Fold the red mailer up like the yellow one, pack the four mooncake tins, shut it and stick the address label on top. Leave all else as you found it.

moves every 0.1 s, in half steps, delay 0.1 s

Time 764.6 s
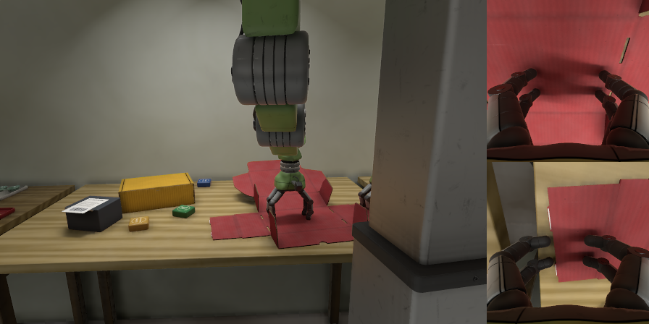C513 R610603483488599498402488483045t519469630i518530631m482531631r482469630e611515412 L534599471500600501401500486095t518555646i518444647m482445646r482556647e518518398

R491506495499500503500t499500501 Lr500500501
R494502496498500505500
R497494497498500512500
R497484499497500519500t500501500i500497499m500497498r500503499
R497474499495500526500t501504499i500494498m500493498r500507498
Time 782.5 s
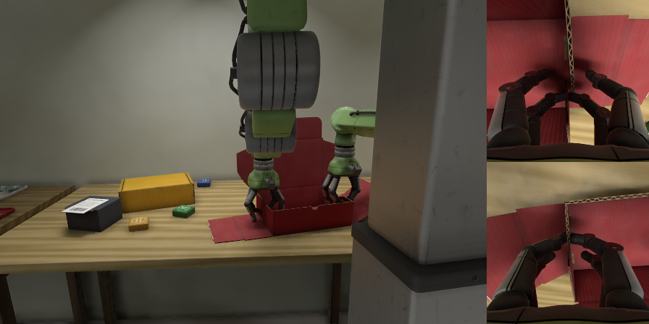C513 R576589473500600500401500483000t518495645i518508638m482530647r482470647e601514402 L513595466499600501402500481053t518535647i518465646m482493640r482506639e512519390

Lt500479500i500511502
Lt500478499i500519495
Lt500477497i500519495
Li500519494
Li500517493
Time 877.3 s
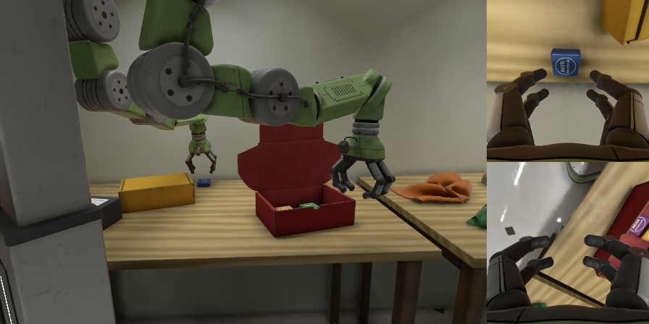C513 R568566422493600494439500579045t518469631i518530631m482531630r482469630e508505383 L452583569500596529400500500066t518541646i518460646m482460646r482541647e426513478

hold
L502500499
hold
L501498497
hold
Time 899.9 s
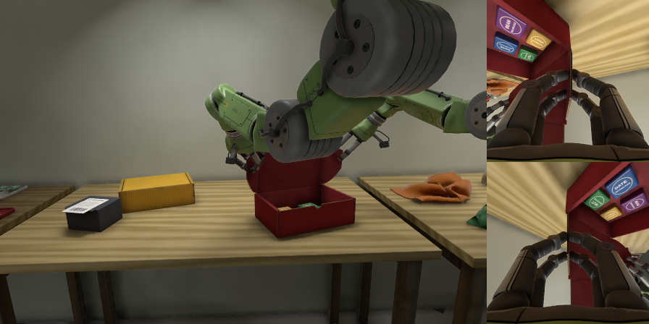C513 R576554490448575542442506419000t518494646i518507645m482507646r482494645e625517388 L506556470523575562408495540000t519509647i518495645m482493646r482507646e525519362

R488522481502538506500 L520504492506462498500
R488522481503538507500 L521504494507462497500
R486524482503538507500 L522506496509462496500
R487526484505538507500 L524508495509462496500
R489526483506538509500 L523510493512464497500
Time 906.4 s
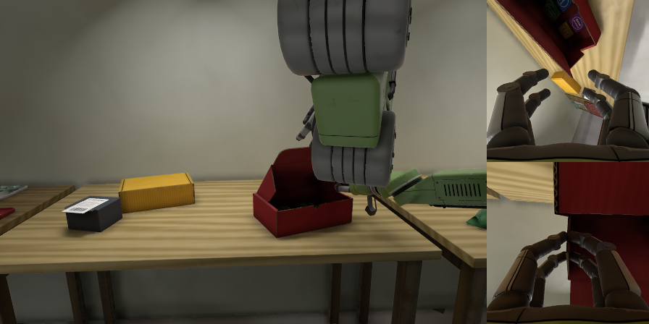C513 R574570473470519593405505468000t518494646i518507646m482507646r482494645e638531358 L541526437461578549470540413060t519538646i518462647m482462646r482538647e538518350

Ri500477487m500481491 L507492527490476474500
L506498526490476474500
L508504525490476474500
L510510524490476474500
L507514523492476473500
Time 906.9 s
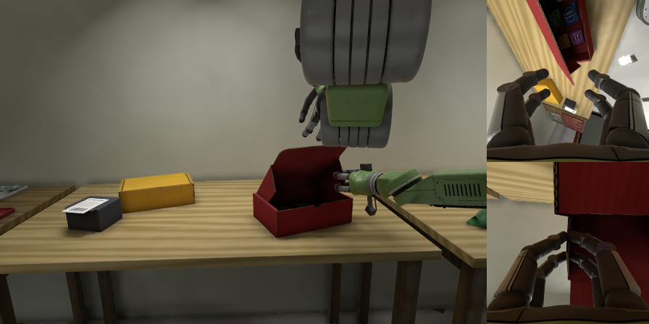C513 R574570473470519593405505468000t518494646i518507646m482507646r482494645e638531358 L544526444472590533501534406060t519538646i518462647m482462646r482538647e541509363

L507516523491476471500
L507518523491476471500
L507518523492478473500
L508516520492480475500
L505510513494486485500
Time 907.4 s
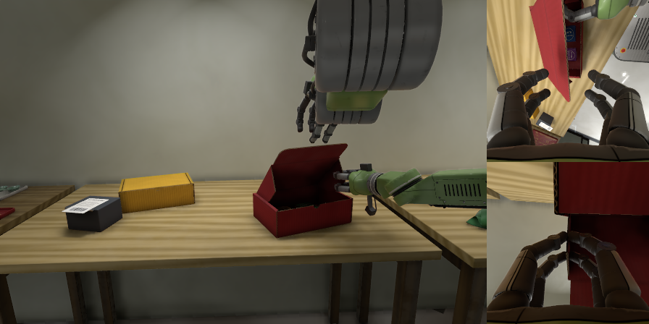C513 R574570473470519593405505468000t518494646i518507646m482507646r482494645e638531358 L547531451492598518532520407060t519538646i518462647m482462646r482538647e539502371

hold
hold
hold
hold
hold
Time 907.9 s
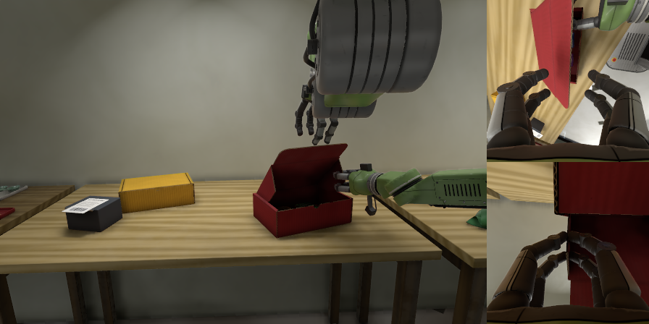C513 R574570473470519593405505468000t518494646i518507646m482507646r482494645e638531358 L547532451493598517534519408060t519538646i518462647m482462646r482538647e539502371

hold
L502500499
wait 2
L500500500
hold
L504518488
L509552468499502498500
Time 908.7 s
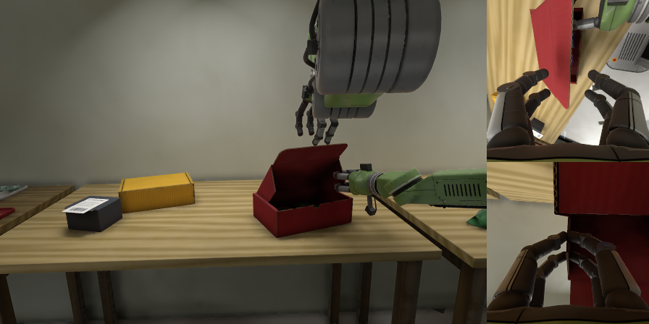C513 R574570473470519593405505468000t518494646i518507646m482507646r482494645e638531358 L547533451493598517534518408060t519538646i518462647m482462646r482538647e539503370

L511568457495502498500
L512560454490502496500
L511554463487500494500
L509560475487500494500e499520492
L504554483488500496500e499518498
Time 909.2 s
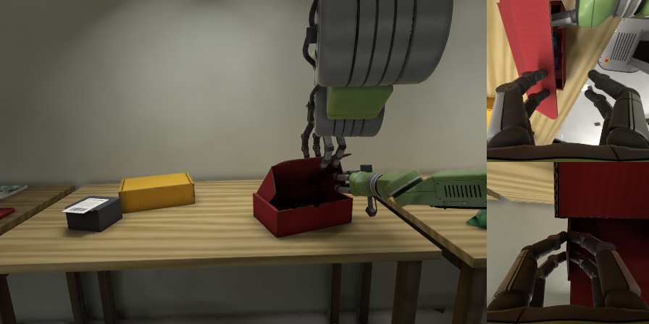C513 R575571473470519593405505468000t519494646i518507646m482507646r482494645e638532358 L550549441497599510534510406062t519538646i518460647m482461646r482538647e538509363

L501530491e499510503
Li500504500
Lm500502500
Li500505500
Rt500508496i500488494m500490496r500511495 Lm500503501
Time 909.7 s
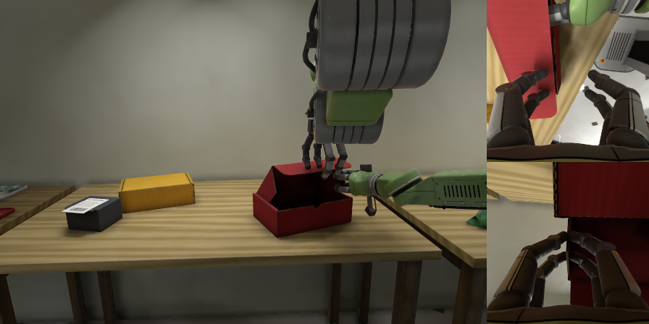C513 R575571473470519593405505468000t519494646i518507646m482507646r482494645e638532358 L551553440498600507534508406061t519538646i518462647m482461646r482538647e538511363

Rt500501500i500499500m500499500r500501500
Rt500499500i500501500m500501500r500499500
Rt500498500i500501500m500501500r500499500 Li500499500m500504500
Rt500498499i500502499m500501499r500498499
Rt500497499i500502499m500502499r500498499 Li500498500
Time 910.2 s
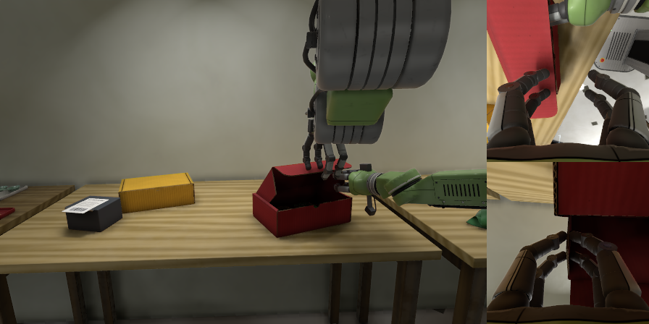C513 R575571473470519593405505468003t519491646i518510646m482510646r482491645e638532358 L551553440498600507534507406059t519538646i518463647m482464647r482538647e538511363

Rt500491500i500509500m500509500r500491501
Rt500486500i500514500m500516500r500485501 Lm500499500
Rt500483501i500518501m500519501r500481502 Li500498500
Rt500482500i500519500m500519500r500480500 Lm500497500
Rt500482500i500519500m500518500r500480500
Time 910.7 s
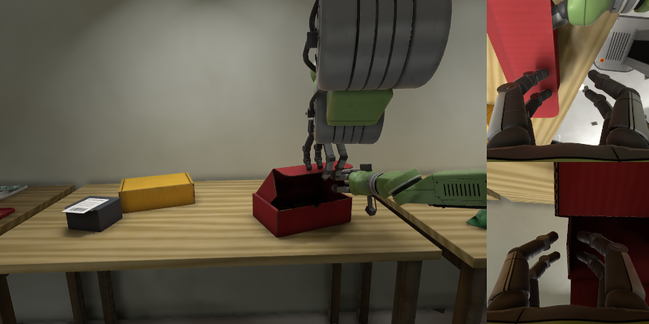C513 R575571473470519593405505468039t519473647i518527647m482528646r482473647e638532358 L551553440498600507534507406059t519538646i518463646m482465646r482538647e538511363

Rt500484500i500516500m500515500r500484500 Lm500496500
Rt500490500i500510500 Lm500496501
Lm500496501
Li500498501
Li500499500m500496501
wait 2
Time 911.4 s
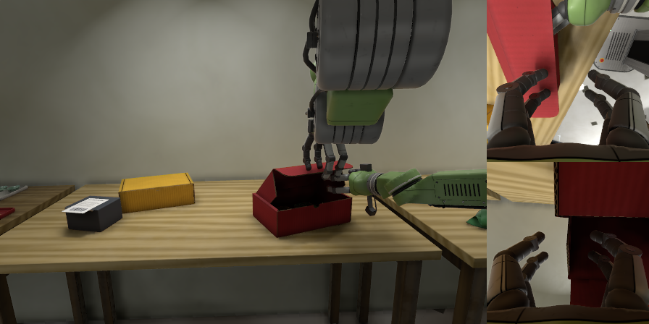C513 R575571473470519593405505468070t519457647i518543647m482542646r482457647e638532358 L551553440498600507534507406061t519538646i518461647m482463647r482538647e538511363

R507496476
R521492434 Li500501500m500496500
R533488420497500493500
R540484439490500480500
R540486465484500472500
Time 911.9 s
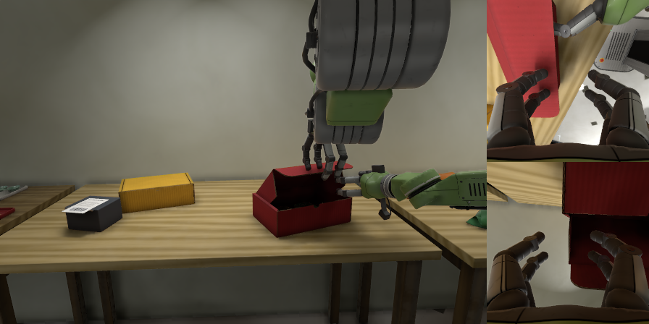C513 R581569460472525592406510468070t519457647i518543647m482542646r482457647e649527349 L551553440498600507534507406061t519538646i518462646m482461646r482538647e538511363

R534490489483498468500
R529492503483498468500
R527490509482500466500
R528492510482500466500
R527492509480500467500 Lm500499501
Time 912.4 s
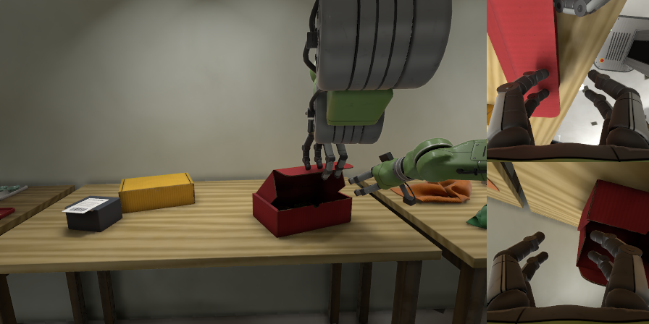C513 R590567460482547586413532464070t519457647i518543647m482542646r482457647e647517347 L551553440498600507534507406059t519538646i518463646m482460647r482538647e538511363

R527492509480500467500 Li500499501m500500501
R525494509480498467500
R526494511482498466500 Li500499500
R527492513482500466500
R526490516480500467500 Lm500501500
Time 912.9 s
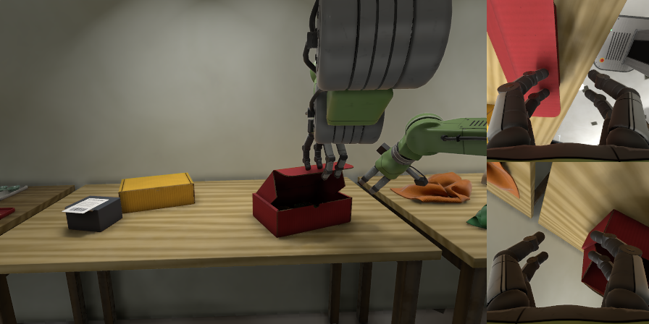C513 R598566462499565576426551456070t519457647i518543647m482542646r482457647e641514352 L551553440498600507534507406060t519538646i518462647m482461647r482538647e538511363

R523492521480496467500
R516494535479492470500
R504492552478486477500
R492492572478480483500
R481494587476476488500
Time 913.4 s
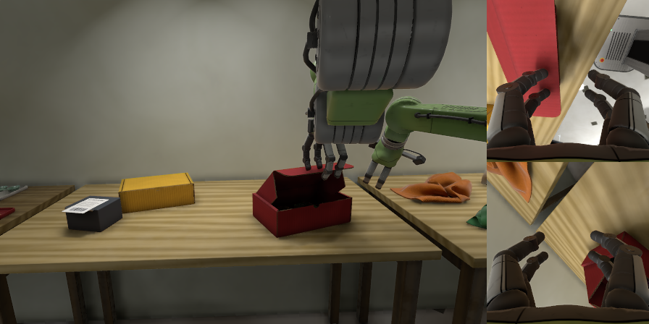C513 R601565477508579561448556435070t519457647i518543647m482542646r482457647e631513367 L551553440498600507534507406061t519538646i518462647m482462647r482538647e538511363

R474492597476472493500 L503510492
R473492599476470494500 L509524484500498500500m500500499
R472492597479472496500 L512524480500496500500
R472490597479472496500 L510512483502496499500
R475492589477470496500 L504492494503496501500i500501500
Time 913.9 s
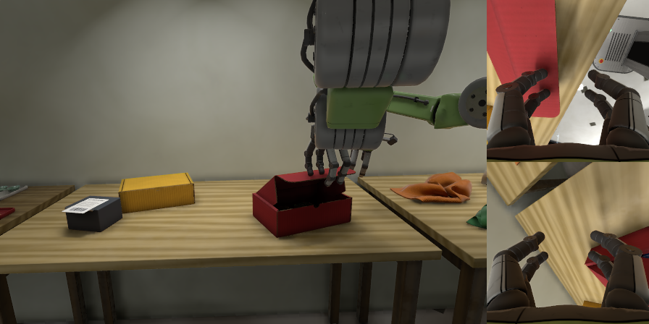C513 R593564503499590543472540413070t519457647i518543647m482542646r482457647e619508400 L553557437497600508536508407062t519538646i518461647m482462646r482538647e538513359

R476496574478470498500 L496466512503498503500
R477502544479470502500 L492448523505500502500i500501500
R480508508481470507500 L491442521507500501500i500501500
R482514477483470511500 L497450503m500500501
R486518458484470513500 L507464476
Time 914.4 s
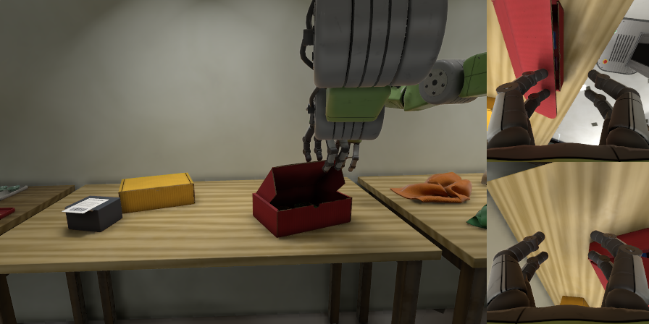C513 R587566509486596524495523403070t519457647i518543647m482542646r482457647e616499419 L551545441496599512537513408061t519538646i518462647m482462646r482538647e538508362

R487518451484470513500 L515488457498500501500
R485520452482470514500 L516512455496500500500
R484522455482470514500 L511520468495500498500
R485524457481470512500 L505514485
R484524455481470512500
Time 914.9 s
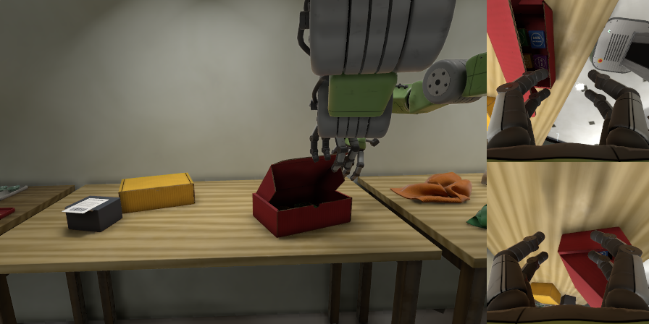C513 R582573495470595499524507403070t519457647i518543647m482542646r482457647e617499421 L554546433496599509537510408060t519538646i518462647m482462647r482538647e538508356

R483524453480470514500
R490516463485478510500 L499498498
R495504483493490505500
hold
hold
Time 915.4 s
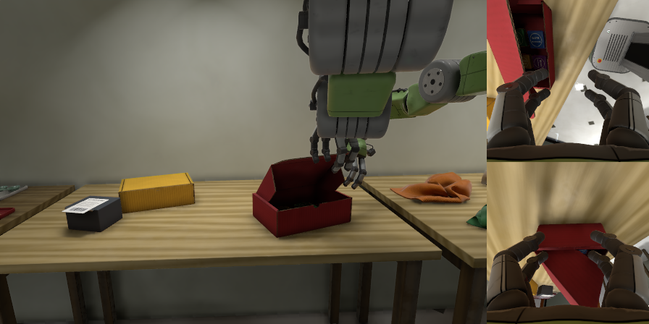C513 R580576489465593486536500407070t519457647i518543647m482542646r482457647e617499424 L554546433496599509537510407060t519538646i518462647m482462647r482538647e538507356

R501498497
hold
hold
R489510494
R479522491
R482524492
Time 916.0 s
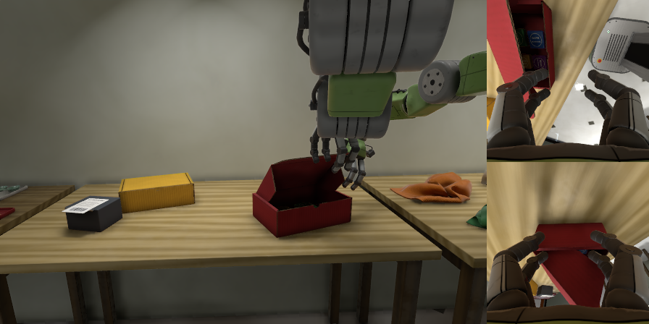C513 R577579488465593486536500407070t519457647i518543647m482542646r482457647e617500424 L554546433496599509537510407060t519538646i518462647m482462647r482538647e538507356

R489522494 L498500501
R496522495 L490508519
R499522496 L484518535500502500500
R500522494m500499501 L487530527
R501522493r500497501 L496540510i500499500
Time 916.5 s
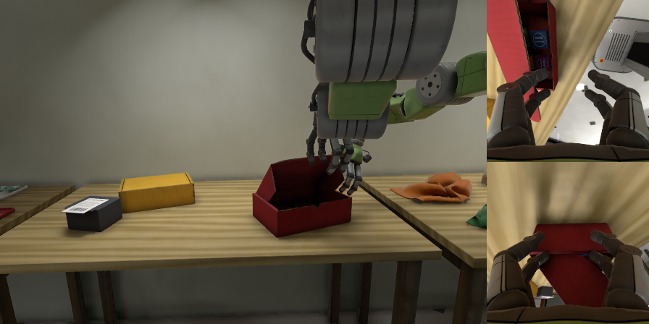C513 R576581488464592487536501407070t519457647i518543647m482544645r482459646e616501425 L552550437496600509536510407059t519538646i518464646m482464647r482538647e538509360

L498546501497500499500
Rm500498502r500497501 L499546498m500497499
L498548501i500497500
Rr500496501 L498548505m500496499
Rm500498503 L497546508i500497500m500496500
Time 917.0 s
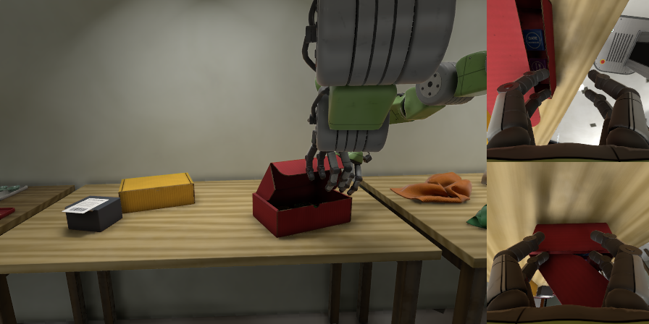C513 R577581488464592486536501407070t519457647i518543647m482544646r482459646e616500425 L552562437497600508536509407059t519538646i518463646m482463646r482538647e538514359

L497546508i500497501
Rm500497503r500495501 L494544513502500499500m500497501
Rr500495501 L494542517504500500500m500497501
L493540520505500502500
Rr500495501 L492538518505500502500i500499500
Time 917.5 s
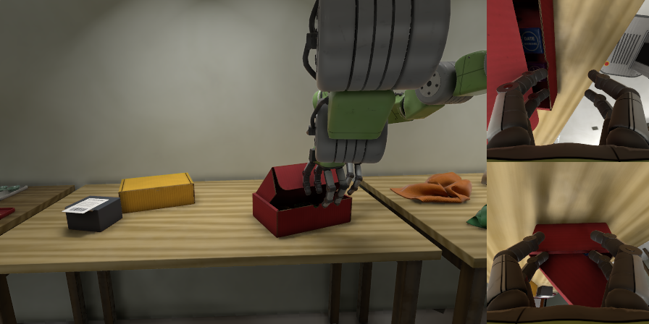C513 R577581488464592486536500407070t519457647i518543647m482543647r482458646e616500426 L551574441496599511536512407062t519538646i518461647m482461647r482538647e538518359

L494524513504500500500m500499500
Rr500495501 L498508501i500500499
Rm500497501r500495501 L508496477495500498500
L518490452490500496500m500500501
R496522491 L521478444490500496500
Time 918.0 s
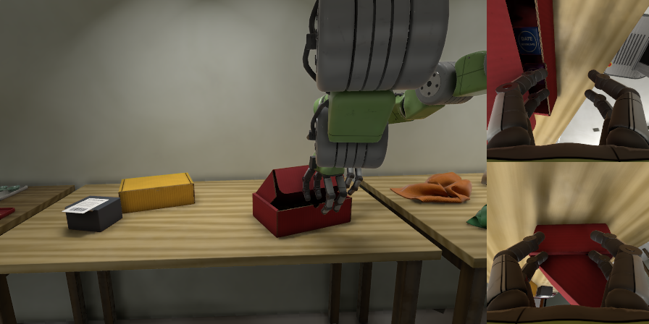C513 R577581488464592486537500407070t519457647i518543647m482543647r482457647e616500426 L552575437496599510536511407061t519538646i518461646m482461647r482538647e537518356

L519464450492500497500i500501500
L514444464m500501499
Rm500497501r500496500 L506430478
L499422498500500500500m500501499
L495428515501500502500
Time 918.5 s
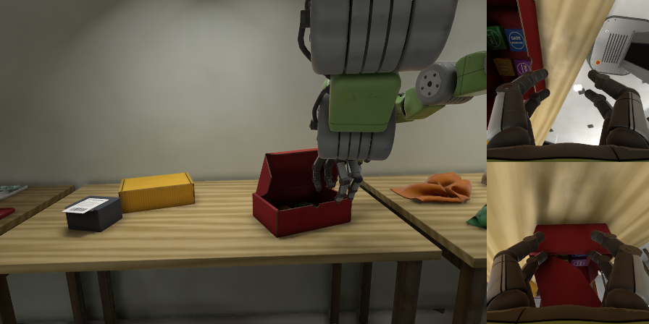C513 R577581488464592486537500407070t519457647i518543647m482543647r482456647e616500426 L556560429498600508536508407061t519538646i518462646m482462647r482538647e537513352

Rr500497500 L493454516
Rm500497501
hold
Rr500497501
Rm500497501
hold
Rr500498501
